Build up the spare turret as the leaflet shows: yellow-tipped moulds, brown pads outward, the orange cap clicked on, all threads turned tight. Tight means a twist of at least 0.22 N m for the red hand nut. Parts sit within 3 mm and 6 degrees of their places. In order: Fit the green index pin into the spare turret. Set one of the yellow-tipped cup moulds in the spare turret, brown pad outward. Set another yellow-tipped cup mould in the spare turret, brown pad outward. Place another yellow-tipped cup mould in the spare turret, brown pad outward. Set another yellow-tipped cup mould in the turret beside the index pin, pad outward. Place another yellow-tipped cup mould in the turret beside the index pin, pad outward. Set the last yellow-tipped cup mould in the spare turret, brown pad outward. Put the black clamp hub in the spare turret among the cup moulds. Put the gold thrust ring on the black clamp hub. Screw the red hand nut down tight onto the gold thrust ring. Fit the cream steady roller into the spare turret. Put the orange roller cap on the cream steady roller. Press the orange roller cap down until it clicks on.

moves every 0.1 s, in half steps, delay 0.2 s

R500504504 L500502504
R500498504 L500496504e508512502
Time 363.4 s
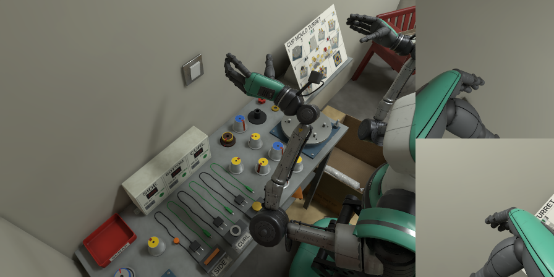C550 R619645494401489491493480598096t515488623i521606624m504606625r487607622l472604602e647734447 L517616422479489597595522523096t515512623i521394624m504394625r487393622l472396602e525693336

R502484502e516484496 L502482502e529522525
R504468502e526468491 L502466502e547518539
R504456502500500502500e526456491 L502454502e555504540
R502446502e524450497 L500446502e557490542
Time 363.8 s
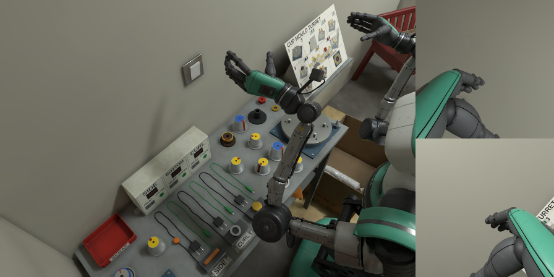C550 R620642494401489491493480598096t515488623i521606624m504606625r487607622l472604602e649733447 L517613421480489597595522522096t515512623i521394624m504394625r487393622l472396602e528695340

R500454504e520454495 L498454504e549484530
R498462506e516456492 L496462506500498500500e541482517
R496466506e512458488 L496466506e538480509
R498462504e514456492 L496462506e540476515
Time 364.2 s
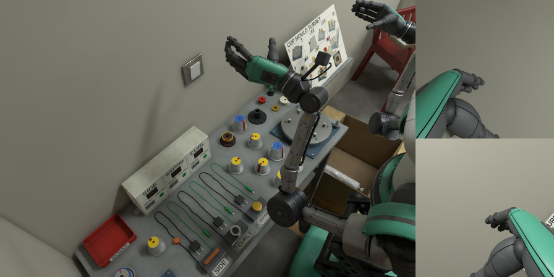C550 R620631493401488490493480598096t515488623i521606624m504606625r487607622l472604602e654723446 L518602421480489597595522522096t515512623i521394624m504394625r487393622l472396602e540692349

R498464504e512458492 L496464504e540476513
R498466506500500498500e514458492 L496466506e543476517
R496468506e514460490 L496470508e551476518
R496476506e513464482 L494478508500500498500e555482518
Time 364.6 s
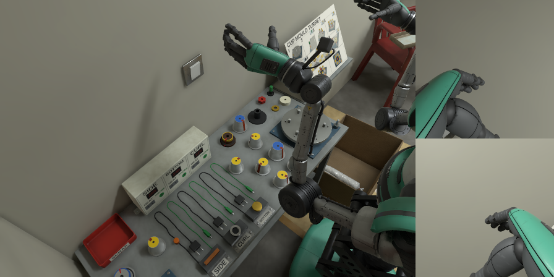C550 R620623494401488490493480598096t515488623i521606624m504606625r487607622l472604602e656714444 L517593421480489597595522523096t515512623i521394624m504394625r487393622l472396602e549686354

R498490506e511480482 Le551494518
R498502506 L496502506
R498506506498500500500
hold
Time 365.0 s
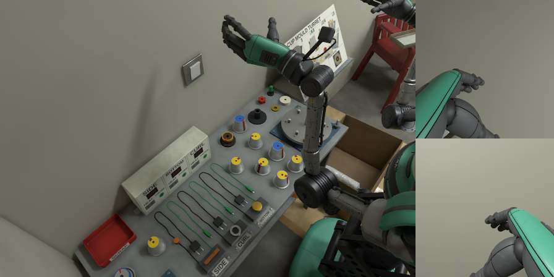C550 R620618494401489490493480598096t515488623i521606624m504606625r487607622l472604602e659707441 L517589421480489597595522522096t515512623i521394624m504394625r487393622l472396602e560682359

hold
R498512500500498496500t500501501i500499501m500498500r500498500l500499501 L500512494496502498500t500499500i500501500m500502500r500502500l500501501e485508482
R496528498500496490500t500507501i500493501m500493500r500493500l500495503 L499526482492504496500t500493501i500507501m500507500r500507500l500505503e467516463
R492548494499494482500t500511501i500488501m500488500r500488500l500492504 L497544468488508496500t500489501i500512501m500512500r500512500l500508504e450528436
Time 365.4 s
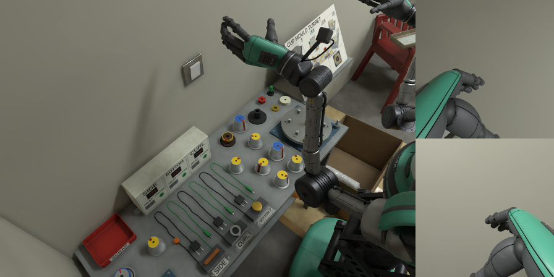C550 R619619494401489490493480598096t515488623i521606624m504606625r487607622l472604602e659707441 L516590422480489597595522522096t515512623i521394624m504394625r487393622l472396602e561682359

R488566492499494476500t500515501i500486501m500488500r500488500l500492504 L493562456486510494500t500485501i500514501m500512500r500512500l500508504e441534412
R484578489499492470500t500512500i500489500m500488500r500488500l501492504 L492576444482512495500t500488500i500511500m500512500r500512500l501508504e436538386
R482586487499490466500t500510501i500496500m500498500r500494500 L492586438478514493500t500490501i500504500m500502500r500506500e438534364
R482588487499488464500t500502500m500499500r500499500l501500500 L492588436476514493500t500498500m500501500r500501500l501500500e454532361
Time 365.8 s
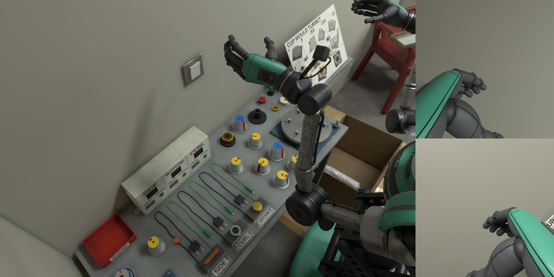C550 R617630492401503486486482597076t515502624i521591626m504594625r488594622l472596607e662709437 L516600413485498599597520515076t515499624i521409626m504407625r488406622l472404607e553687348

R484586489499488464500t500505500i500498500m500499500r500499500l500499500 L492588436476516493500t500495500i500502500m500501500r500501500l500501500e482536378
R484586489501488464500t501518499i500491500m500493500l499499500 L494590438474516495500t501482499i500510500m500507500l499501500e507542394
R482584491503488464500t500499500i500499500m500498500l499498501 L492590440474516495500t500501500i500501500m500502500r500502500l499502501e519540399
R482584489503488464500m500499500l500499501 L492588440474516495500m500501500l500501501
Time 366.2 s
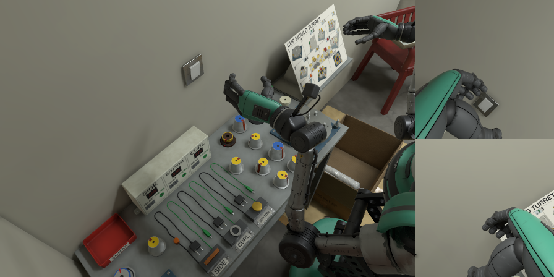C550 R614649488406528478474488596065t515509625i521588626m504590625r488589622l473592608e669712432 L515620399495515599599516502065t515491625i521412626m504410625r488411622l473408608e545694323

R482586489503490464500 L490590438474516497500
R480588487503490464500 L490590438472514497500
R480590487505490466500 L490590438472514497500
R482584489505490470500 L490590440472516497500
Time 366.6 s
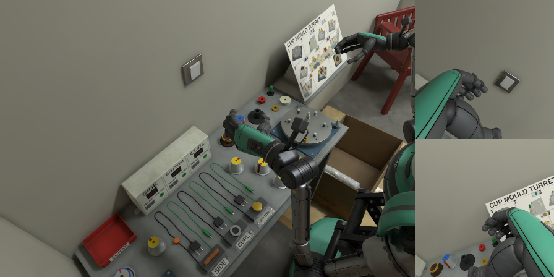C550 R611668484419551472464493593065t515507625i521587626m504588625r488588622l473590609e675713428 L514639385507533594599512488065t515493625i521413626m504412625r488412622l473410609e550702304

R484574491505492474500 L492590440474516499500
R488554492503494480500 L492590440474514499500
R492536496502496486500 L490590440474514501500
R496520500502498492500 L490590442474514501500
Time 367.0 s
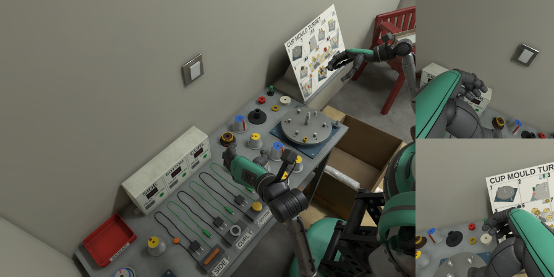C550 R608685481433568469457499590066t515507625i521587626m504588625r488588622l473590609e681713423 L513658371517550585597507476066t515493625i521413626m504412625r488412622l473410609e558706289

L492590442476514501500
L492584448478512501500
L493572454480510501500
L495554468484508500500
